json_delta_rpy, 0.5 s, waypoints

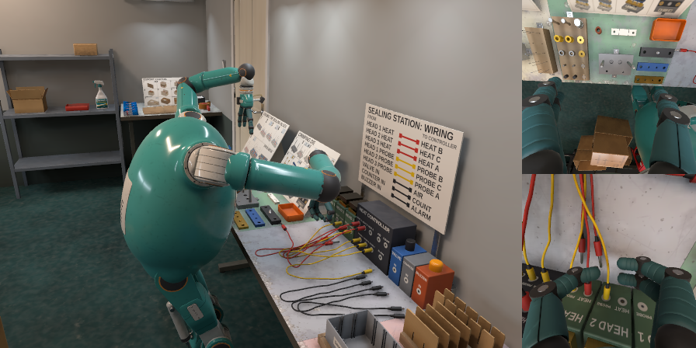R 474 -70 64, 4 -21 -98, -16 96 -21, 21, tips 0 -20 130, 12 18 131, -12 18 131. L 300 360 337, 0 0 -100, 0 -100 0, 126, tips 0 75 145, 12 -74 147, -12 -74 147. Base. Camera -164 -1268 733, 29 89 -34, 95 -31 1

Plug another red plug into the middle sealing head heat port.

{"right": {"position": {"x": -25.6, "y": 0.1, "z": 0.5}, "rotation": {"roll": -0.2, "pitch": 0.3, "yaw": 0.3}, "grip": 0.16, "index": {"index_x": 0.0, "index_y": -0.1, "index_z": 0.1}, "middle": {"middle_x": 0.0, "middle_y": 0.2, "middle_z": 0.2}}, "left": {"position": {"x": 0.3, "y": -0.1, "z": 0.5}}, "base": {"forward": 0.4, "left": 0.0, "turn_left": 0.0}}
